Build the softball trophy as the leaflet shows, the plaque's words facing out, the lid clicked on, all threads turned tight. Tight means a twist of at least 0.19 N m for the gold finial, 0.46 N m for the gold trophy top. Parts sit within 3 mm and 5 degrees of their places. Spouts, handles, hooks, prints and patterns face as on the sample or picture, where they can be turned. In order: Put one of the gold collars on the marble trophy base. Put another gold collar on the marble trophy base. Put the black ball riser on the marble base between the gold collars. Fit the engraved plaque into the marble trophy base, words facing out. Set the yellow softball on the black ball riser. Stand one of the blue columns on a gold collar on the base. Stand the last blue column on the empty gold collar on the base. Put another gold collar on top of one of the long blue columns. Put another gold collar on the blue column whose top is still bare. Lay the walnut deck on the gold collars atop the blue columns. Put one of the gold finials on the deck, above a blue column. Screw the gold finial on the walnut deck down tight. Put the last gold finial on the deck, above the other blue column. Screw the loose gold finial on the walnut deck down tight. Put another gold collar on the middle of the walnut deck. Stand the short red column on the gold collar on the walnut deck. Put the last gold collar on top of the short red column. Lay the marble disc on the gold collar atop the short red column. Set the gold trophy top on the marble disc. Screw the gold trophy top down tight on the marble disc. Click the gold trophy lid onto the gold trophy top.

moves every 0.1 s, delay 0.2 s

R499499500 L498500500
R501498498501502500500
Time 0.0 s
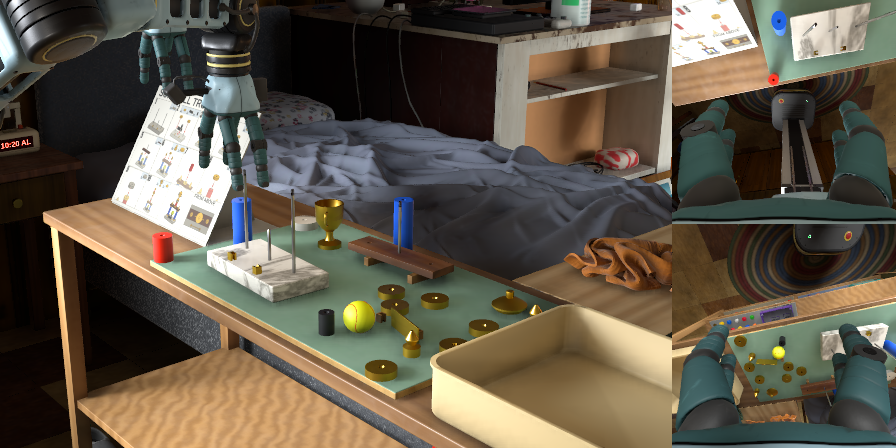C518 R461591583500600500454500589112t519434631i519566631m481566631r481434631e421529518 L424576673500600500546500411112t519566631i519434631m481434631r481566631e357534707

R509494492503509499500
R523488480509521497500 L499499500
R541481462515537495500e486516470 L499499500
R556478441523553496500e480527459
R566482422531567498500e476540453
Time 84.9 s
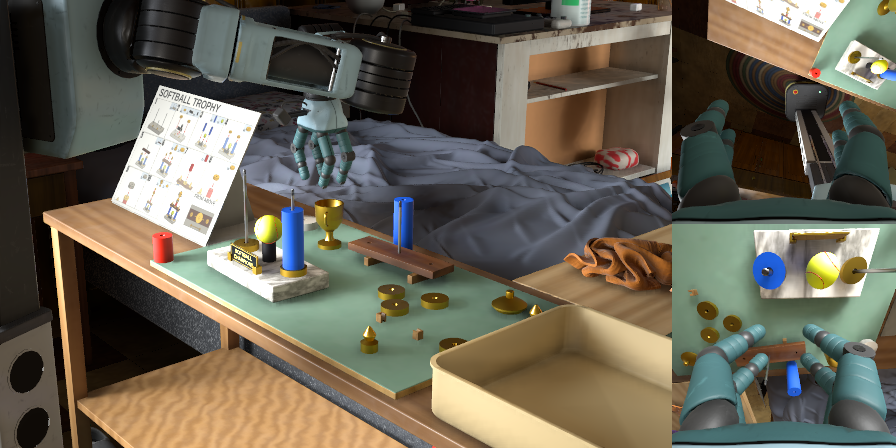C518 R491613657501600503440498580038t519473631i519527631m481527631r481473631e511558580 L388553696500600500587500450112t519566631i519434631m481434631r481566631e317519684

B492475551
B494482537
B497490520
hold
hold
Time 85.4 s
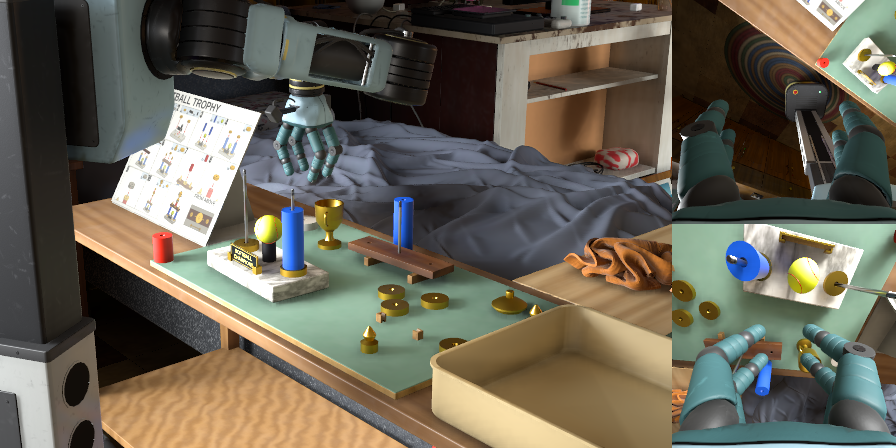C518 R485613665500600503426498567038t519473631i519527631m481527631r481473631e519558595 L376553684500600500594500467112t519566631i519434631m481434631r481566631e309519656

hold
hold
hold
hold
hold
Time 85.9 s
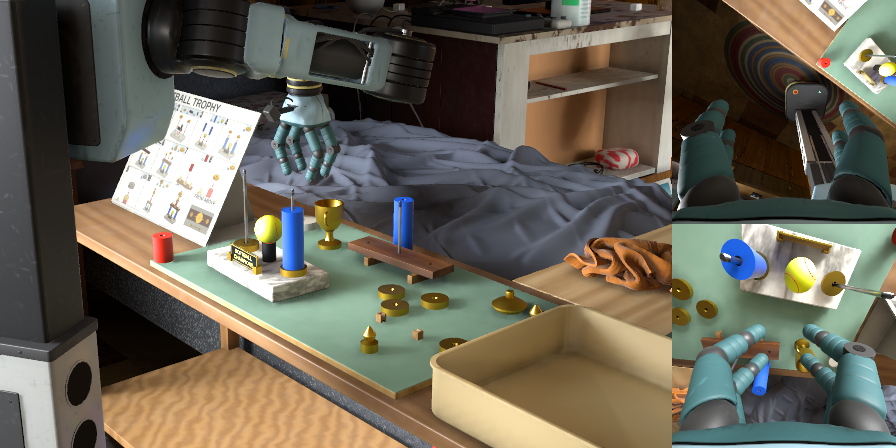C518 R484613665500600503426498567038t519473631i519527631m481527631r481473631e520558596 L376553684500600500595500468112t519566631i519434631m481434631r481566631e308519655

hold
hold
hold
hold
R507501503501499499500t500494500i500506500m500506500r500494500
R516504509502498498500
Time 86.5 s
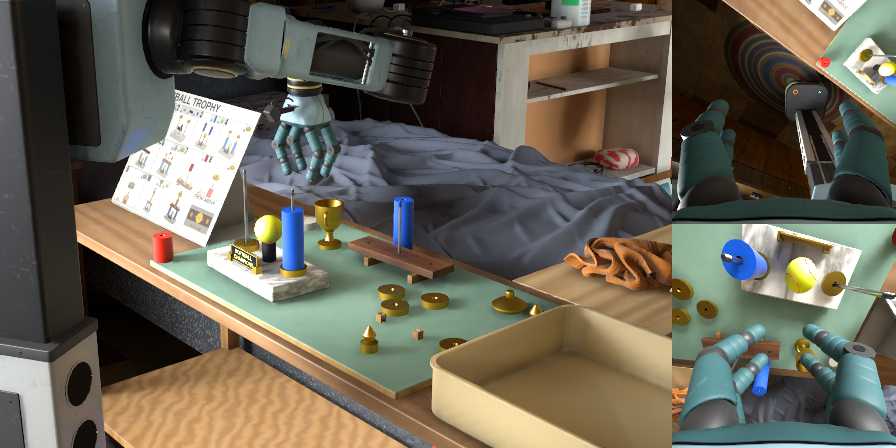C518 R485613665500600503426498567038t519473631i519527631m481527631r481473631e520558596 L376553684500600500595500468112t519566631i519434631m481434631r481566631e308519655

R530507518504497496500r500494500
R542510525505496495500
R552512531507495494500t500499500
R558513534508494493500
R562514536509494493500
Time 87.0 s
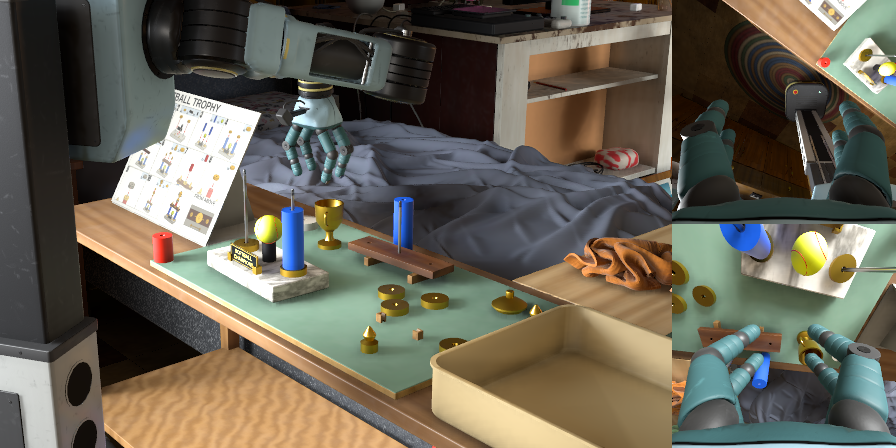C518 R491615670503600506424499565049t519467631i519533631m481532631r481467631e520558596 L376553684500600500595500468112t519566631i519434631m481434631r481566631e308519655

R563514536509494492500
R563514537509493492500
R561514536509493492500
R554512531508494493500
R545511525507496494500
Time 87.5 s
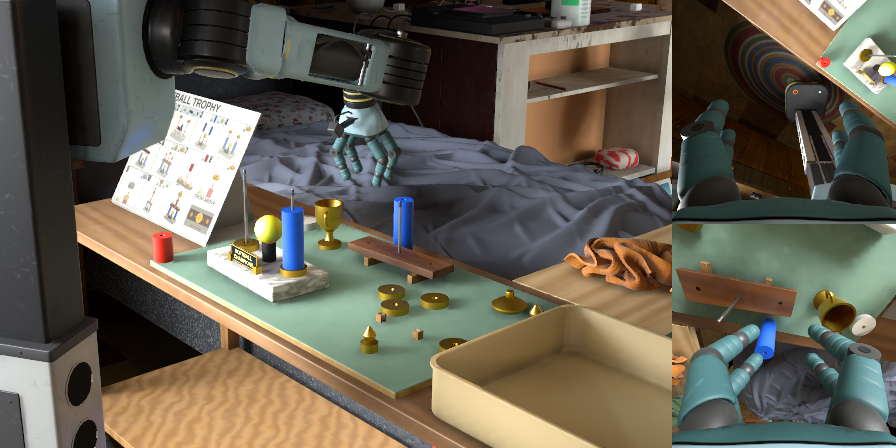C518 R514621684510598516419499559050t519467631i519533631m481533631r481467631e517559599 L376553684500600500595500468112t519566631i519434631m481434631r481566631e308519655

R531511517505497496500
R519512510504498497500
hold
R504506501
hold
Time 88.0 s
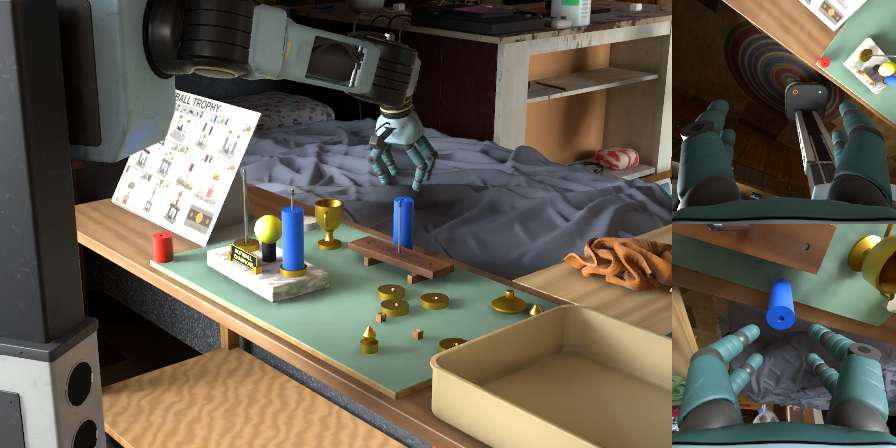C518 R530625694515596524416500553050t519467631i519533631m481533631r481467631e513561605 L376553684500600500595500468112t519566631i519434631m481434631r481566631e308519655

hold
hold
R499499499
hold
hold
hold
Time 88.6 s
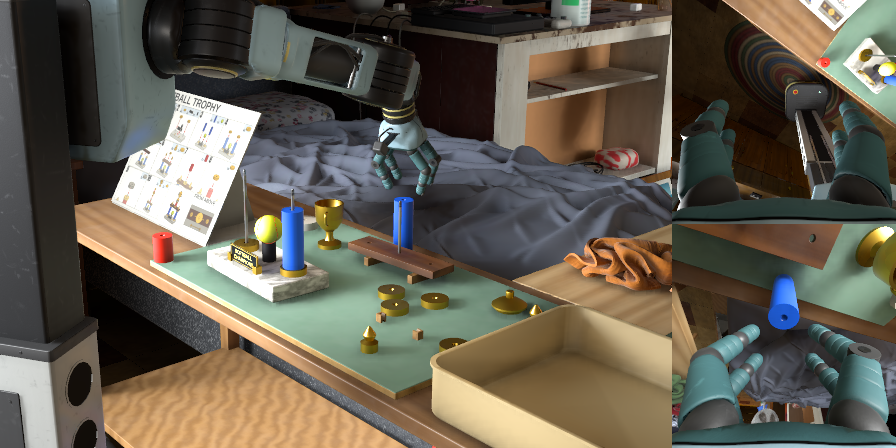C518 R531627694516596525415500553050t519467631i519533631m481533631r481467631e513562605 L376553684500600500595500468112t519566631i519434631m481434631r481566631e308519655

R499498499
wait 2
R498506499
R498514498
R498522498
R499524498
R499522499
R500518499
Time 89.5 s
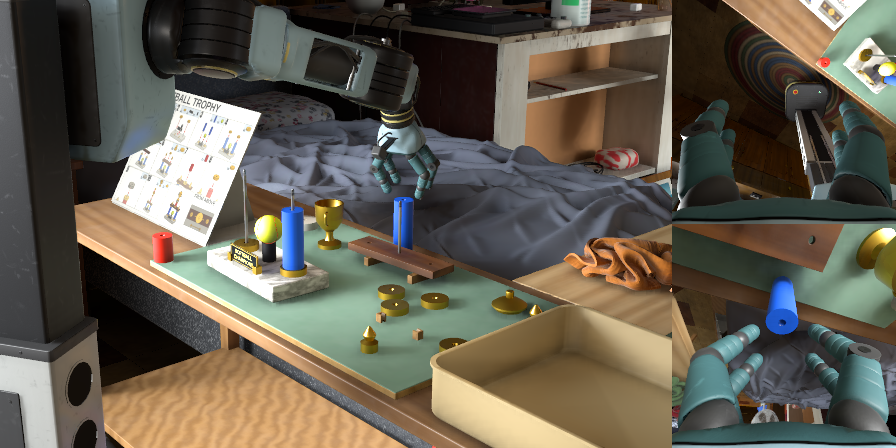C518 R531630694515596525415500553050t519467631i519533631m481533631r481467631e512563606 L376553684500600500595500468112t519566631i519434631m481434631r481566631e308519655

R499511499
hold
hold
hold
hold
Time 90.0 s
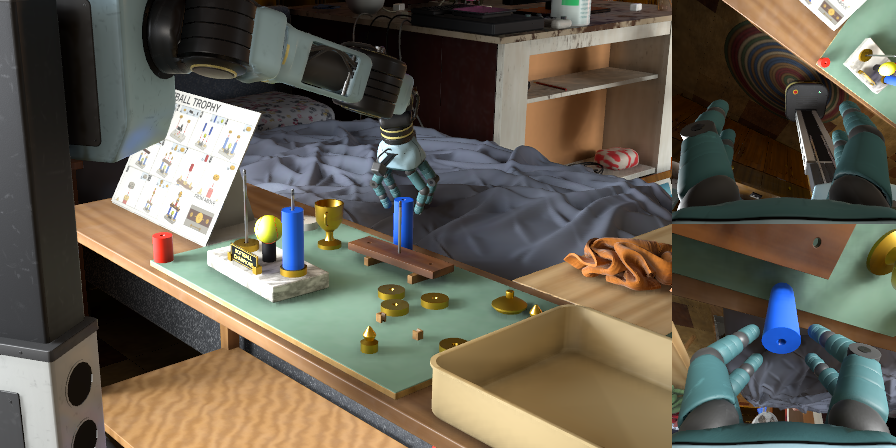C518 R531637695515596525415500553050t519467631i519533631m481533631r481467631e510565607 L376553684500600500595500468112t519566631i519434631m481434631r481566631e308519655

hold
Rt500506500i500494500m500494500r500506500
Rt500504499i500495499m500495499r500506499
Rt500515496i500478494m500478494r500523494
Rt500505500i500495500m500496500r500505500
Rt500503501i500497501m500498501r500503501
Rt500508499i500488498m500492499r500509498
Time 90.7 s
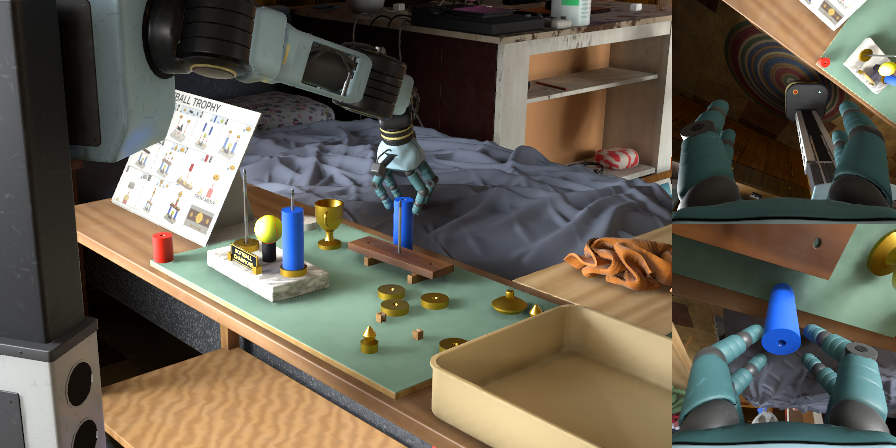C518 R531637695516596525415500553036t519473630i519526630m481526630r481475630e510566607 L376553684500600500595500468112t519566631i519434631m481434631r481566631e308519655

Rt500521492i500468486m500471487r500529486
Rt500529486i500457475m500460476r500540475
R500498498t500524489i500464480m500475485r500524485
R500489498t500521493i500468485m500487494r500512494e503493500
R499476498t500514496i500476491m500495499r500504499e507488498
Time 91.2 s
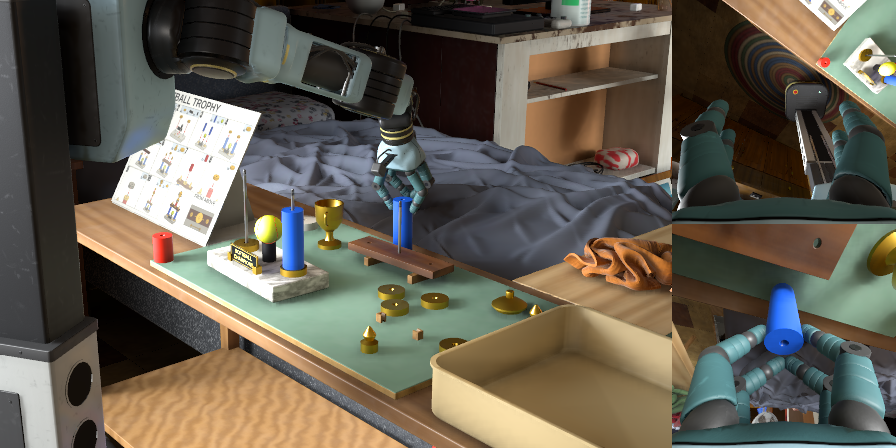C518 R531637695516596525415500553029t519478630i519522630m481506625r481495624e510566607 L376553684500600500595500468112t519566631i519434631m481434631r481566631e308519655

R496458498t500511498i500481494m500500501r500500502e512481494
R490443497t500508498i500486496m500503502r500497502
R479436494500499500500t500506499i500489497m500506502r500494503
R465436491t500505499i500491498m500507503r500493503
R450445487500497500500t500504500i500493499m500508503r500492503
